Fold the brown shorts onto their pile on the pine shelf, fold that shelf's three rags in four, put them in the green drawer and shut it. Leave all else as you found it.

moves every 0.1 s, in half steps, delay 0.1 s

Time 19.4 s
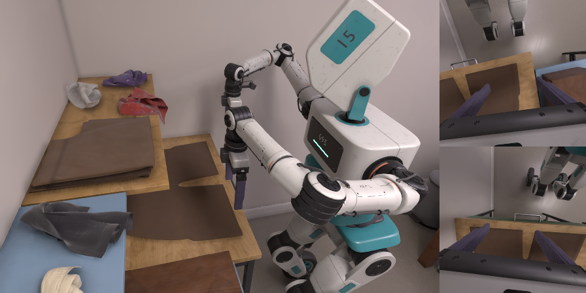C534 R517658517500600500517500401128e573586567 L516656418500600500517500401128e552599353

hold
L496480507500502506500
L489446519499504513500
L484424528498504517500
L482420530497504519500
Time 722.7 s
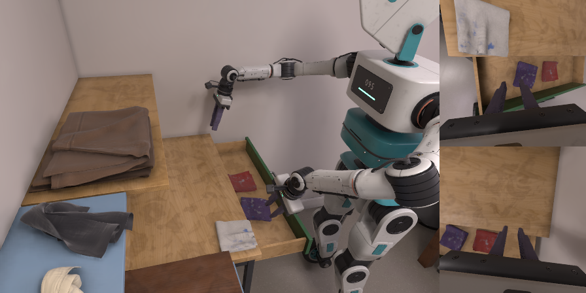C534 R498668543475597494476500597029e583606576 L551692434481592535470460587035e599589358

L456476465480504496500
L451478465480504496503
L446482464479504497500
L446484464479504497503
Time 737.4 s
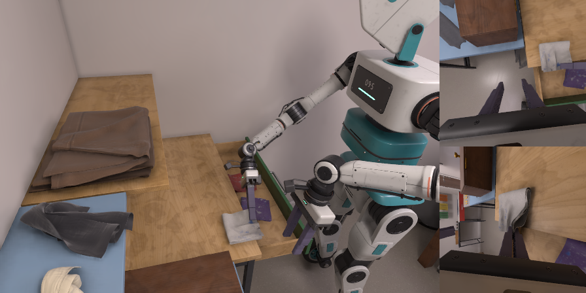C534 R536701430506561421495579561004e588640530 L556669380480598495476500597050e626578340

hold
hold
R503490500503500500500
R506478500
R507474501503500500500
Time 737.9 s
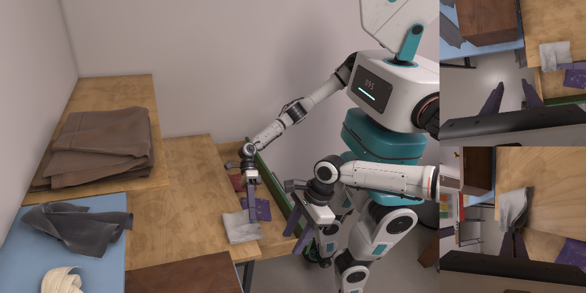C534 R537700430506562422495578562004e588639532 L556669380480598495476500597050e626578340

R507474501503500500500
R509476502503500500500
R511478502503500500500
R511480502503500500500
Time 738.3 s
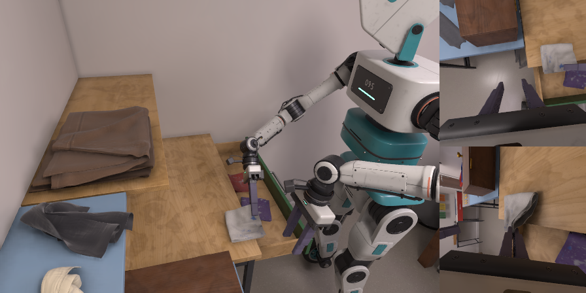C534 R539695431505564423495577564004e587638536 L556669380480598495476500597050e626578340

R514482502503500500500
R516482503503500500500
R517482504506500500500
R519482506
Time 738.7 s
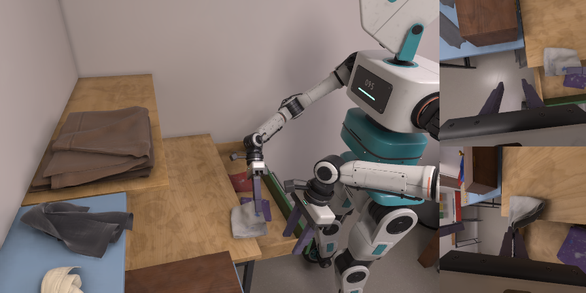C534 R542691431505566425495575566004e586637540 L556669380480598495476500597050e626578340

R520484507504498501500
R523486507503498500500
R523490507504500498500
R523496507506500500500
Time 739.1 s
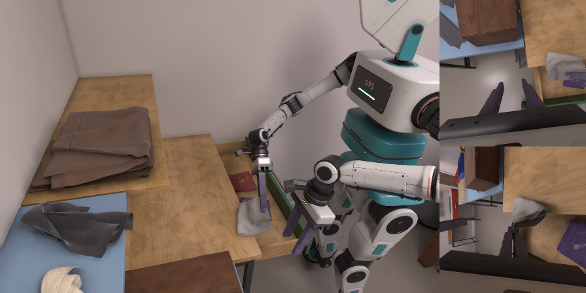C534 R547687433505568427495573568004e586636544 L556669380480598495476500597050e626578340

R520500507506500500500
R520502507506500500500
R520506507504500501500
R520510507504500501500
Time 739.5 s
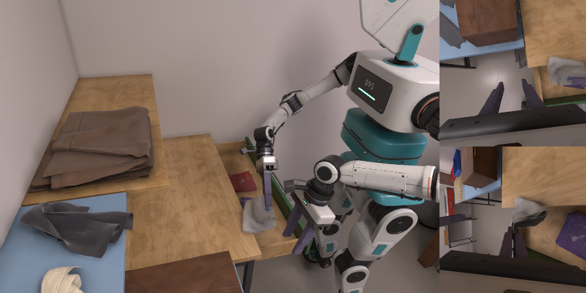C534 R551687434505571430495570571004e587636546 L556669380480598495476500597050e626578340

R523514507506500500500
R523518507506500500500
R520518507506500500500
R513512506
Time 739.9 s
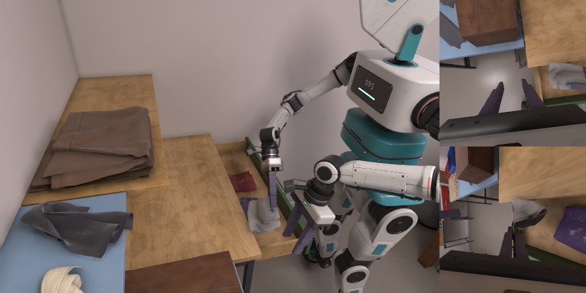C534 R556691436505574433495568573004e588637548 L556669380480598495476500597050e626578340

hold
R500500500
hold
hold
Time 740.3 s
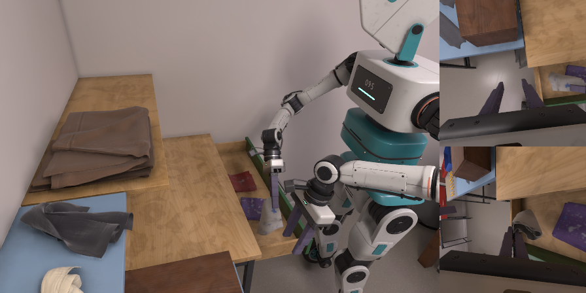C534 R557692436505574433495567574004e589638548 L556669380480598495476500597050e626578340

hold
hold
hold
hold
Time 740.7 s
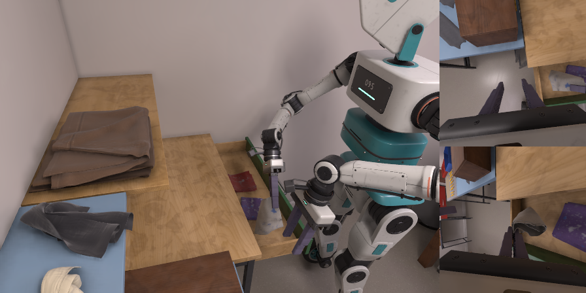C534 R557692436505574433495567574004e588638548 L556669380480598495476500597050e626578340

hold
hold
hold
hold
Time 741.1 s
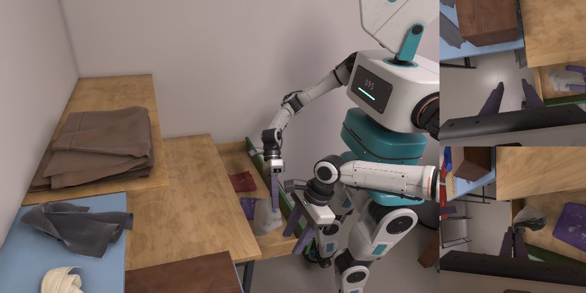C534 R557691436505574433495567574004e588638548 L556669380480598495476500597050e626578340

hold
hold
hold
hold
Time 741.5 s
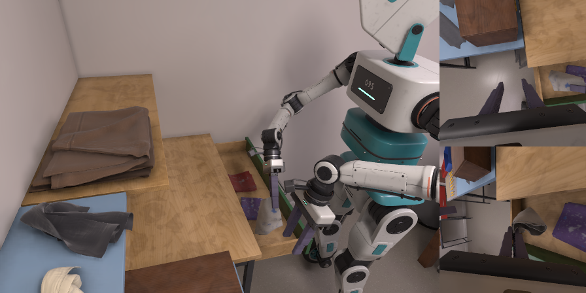C534 R557691436505574433495567574004e588638548 L556669380480598495476500597050e626578340

hold
hold
hold
hold
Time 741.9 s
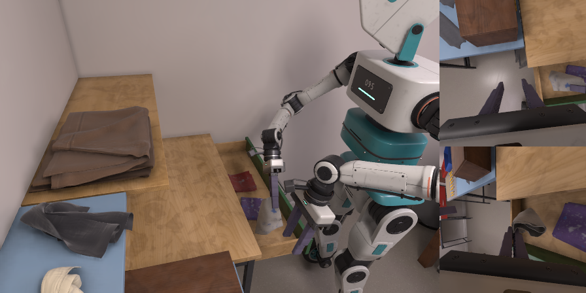C534 R557691436505574433495567574004e588638548 L556669380480598495476500597050e626578340

hold
hold
hold
hold
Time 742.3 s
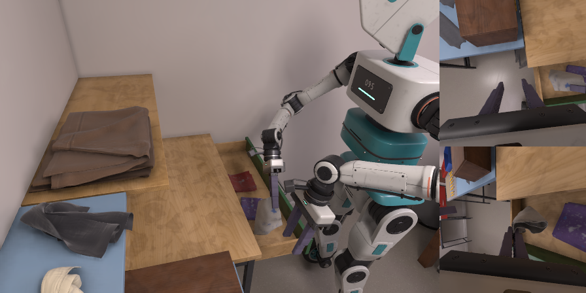C534 R557691436505574433495567574004e588638548 L556669380480598495476500597050e626578340

hold
R499504489
R498510477500502500500
R498512475
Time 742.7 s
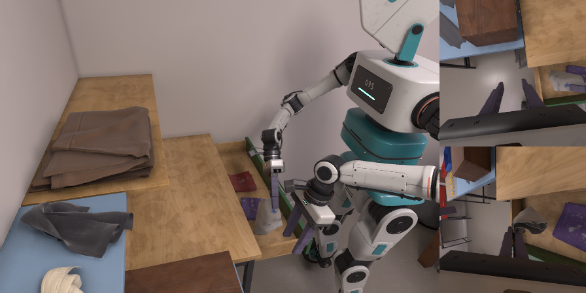C534 R557692435505574433495567574004e588638546 L556669380480598495476500597050e626578340

R496512478499504502500
R496512480
R499516483
R500516484498502499500
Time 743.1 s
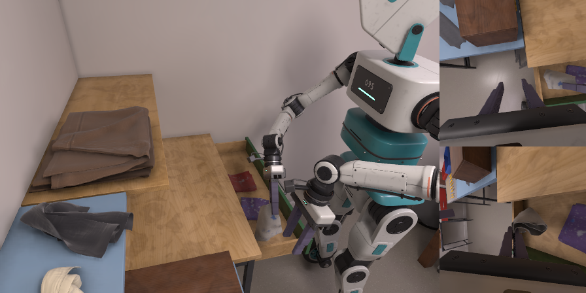C534 R556695430503574433496568574004e589639541 L556669380480598495476500597050e626578340

R498518487498504499500
R499518489500504500500
R499522492
R500524494502502501500
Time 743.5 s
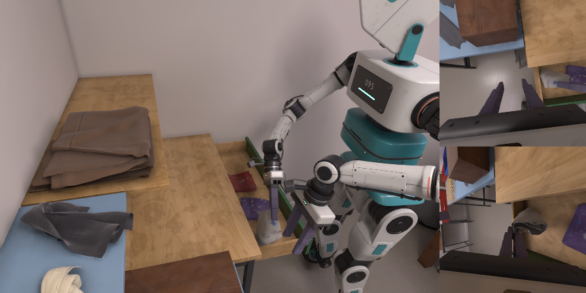C534 R556699427502573432498568573004e590641538 L556669380480598495476500597050e626578340

R498524496503502500500
R500514497
hold
R500500500502500501500
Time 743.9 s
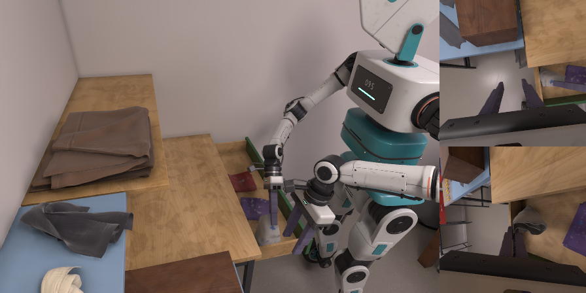C534 R556703426502574433499567574004e590642537 L556669380480598495476500597050e626578340

hold
hold
hold
hold
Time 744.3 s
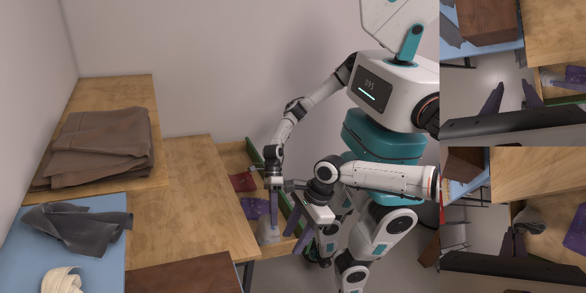C534 R556703426501575433498567575004e590641537 L556669380480598495476500597050e626578340

hold
hold
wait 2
R500500503
R495502512
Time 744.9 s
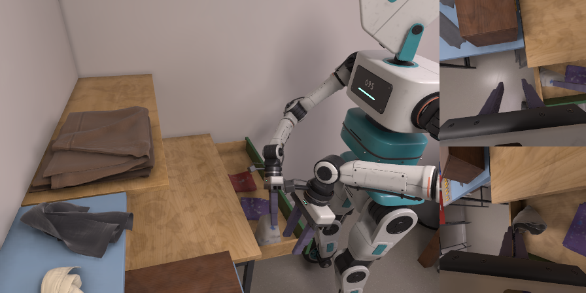C534 R556703426501575433498567575004e590641537 L556669380480598495476500597050e626578340

R490502518500498500500
R489504522
R492506522500496500500
R493508520
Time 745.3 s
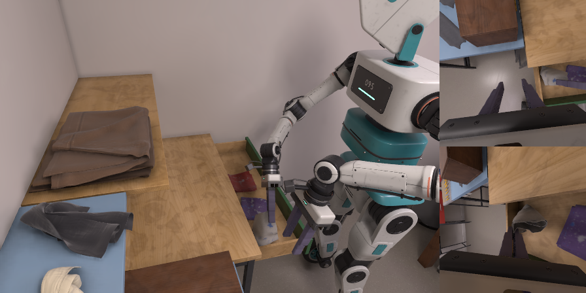C534 R554704431502574433497567574004e590641540 L556669380480598495476500597050e626578340

R493508520500498500500
R494508522501498498500
R497510521503498500500
R500512521
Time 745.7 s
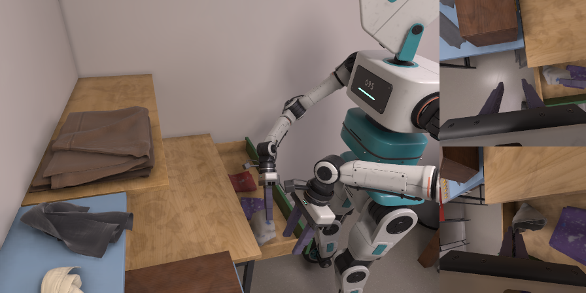C534 R553706435504575434496566575004e590641542 L556669380480598495476500597050e626578340

R501516520503498500500
R503518518503498500500
R504518517503498500500
R505518515504500501500
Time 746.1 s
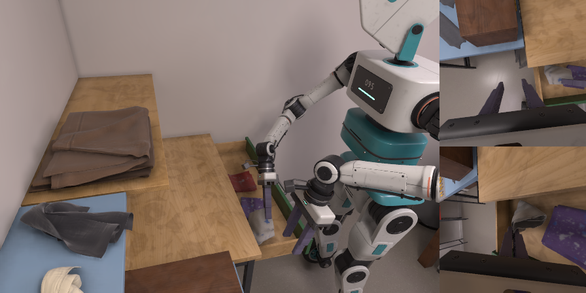C534 R554709439505576435495565576004e591641544 L556669380480598495476500597050e626578340

R507518514506500500500
R508518512
R508520512503500500500
R512520510504500501500
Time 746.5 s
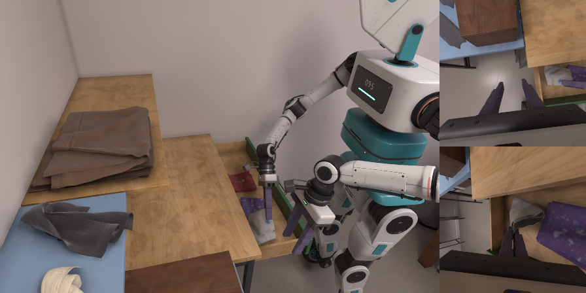C534 R555713442505578437495563578004e592642545 L556669380480598495476500597050e626578340

R513518509
R509512505
hold
hold
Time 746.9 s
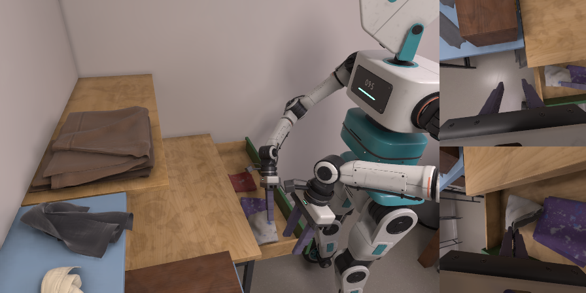C534 R557716444504579438494562578004e593643546 L556669380480598495476500597050e626578340

hold
hold
hold
R498498499
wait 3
R504504501503500500500
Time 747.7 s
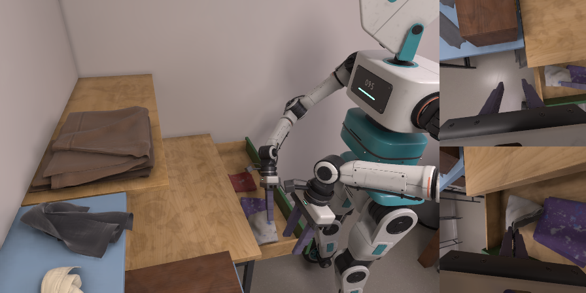C534 R557716443504579438494562578004e593643546 L556669380480598495476500597050e626578340

R511508502
R514510502503498500500
R513510503504498501500
R513508503504498501500
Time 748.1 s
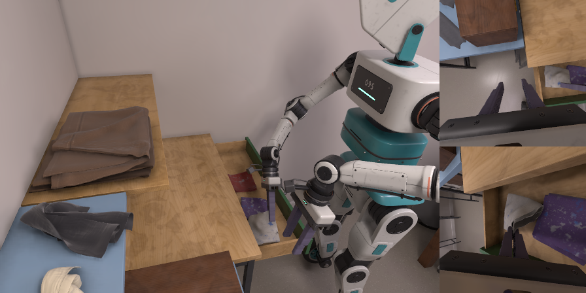C534 R559718444505580440494560580004e594643546 L556669380480598495476500597050e626578340

R513508503503498500500
R513506503503498500500
R513506503
R513506503
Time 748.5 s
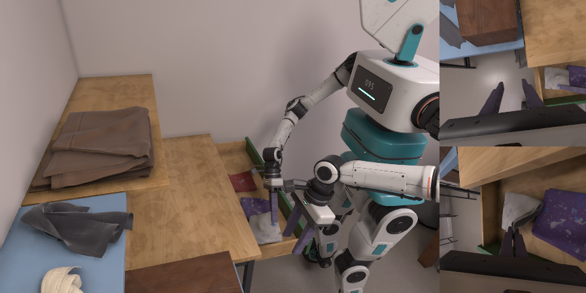C534 R562719444505581442492558581004e594644546 L556669380480598495476500597050e626578340

R512506505503498500500
R512506505
R510504504
R507504504
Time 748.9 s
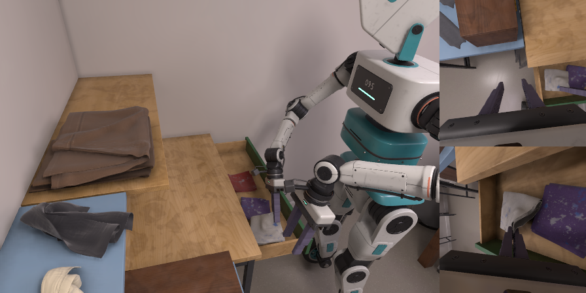C534 R565720445506582443492557581004e595644547 L556669380480598495476500597050e626578340

hold
R500500500
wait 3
R498506499
R498510499
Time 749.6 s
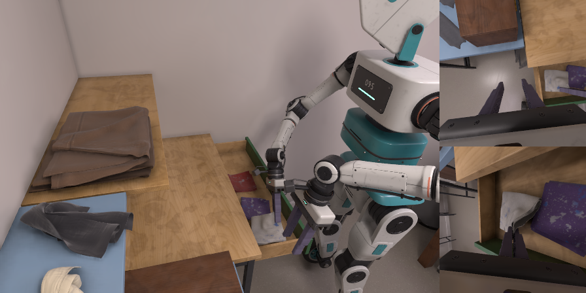C534 R565721445506582443492557581004e595644547 L556669380480598495476500597050e626578340

R500512497497500500500
R500512497
hold
hold
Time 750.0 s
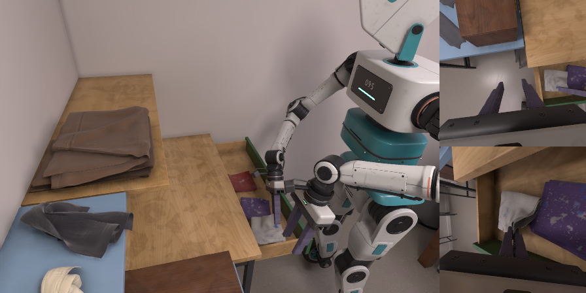C534 R565723445506581442492559581004e596645546 L556669380480598495476500597050e626578340

hold
R500498500500498500510
R500496500500498500512
R500496503500500500500
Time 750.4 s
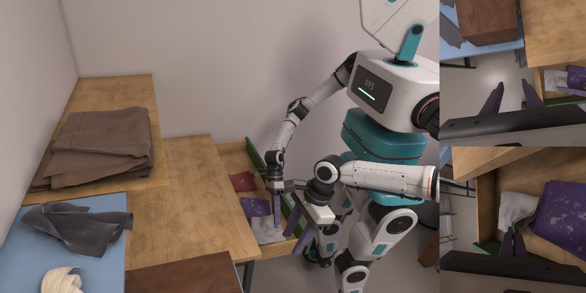C534 R565723445506581442491559580004e596645546 L556669380480598495476500597050e626578340

R499496510
R496496523
R494494534
R494490540
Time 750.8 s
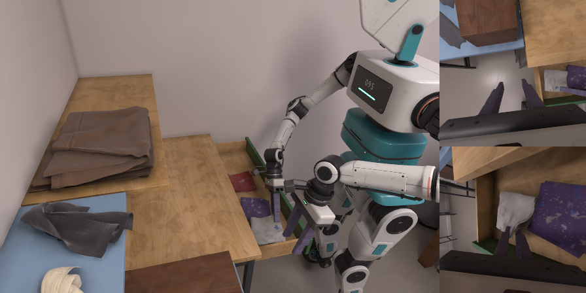C534 R564722449506581442491559581016e596644551 L556669380480598495476500597050e626578340

R490486545
R488476545
R486464544500500500508
R482448542
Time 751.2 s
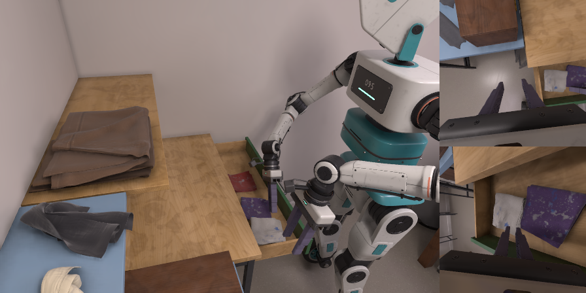C534 R562716459506581442491559581016e597641560 L556669380480598495476500597050e626578340

R478438537
R486458522
hold
hold
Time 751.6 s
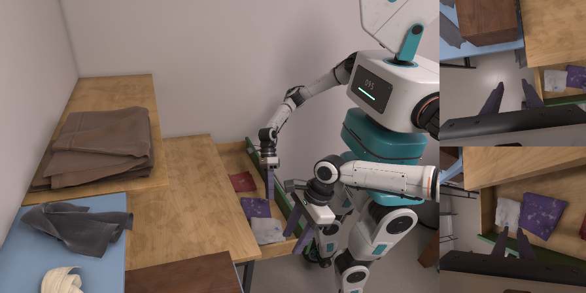C534 R559708465506581442491559581024e596637565 L556669380480598495476500597050e626578340

hold
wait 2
R503488508501512496500
R507476517504522493500
R509472521505526491500
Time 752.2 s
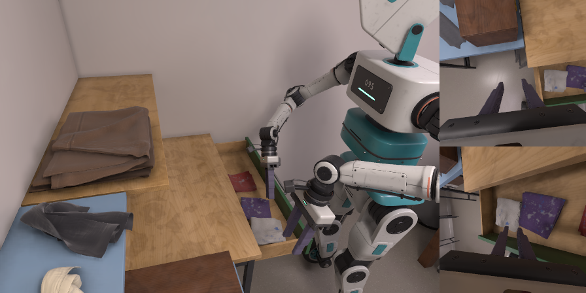C534 R559706466504581442497558581024e596636566 L556669380480598495476500597050e626578340

R510472519505526491500
R511476520507526492500
R512480523507526492500
R512486523505526491500
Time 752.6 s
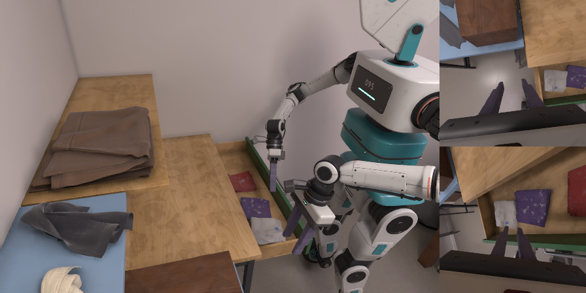C534 R562700471497584446520553582024e600634573 L556669380480598495476500597050e626578340

R512492523505524491500
R514496523505524491500
R516500524505526491500
R516500527507526492500
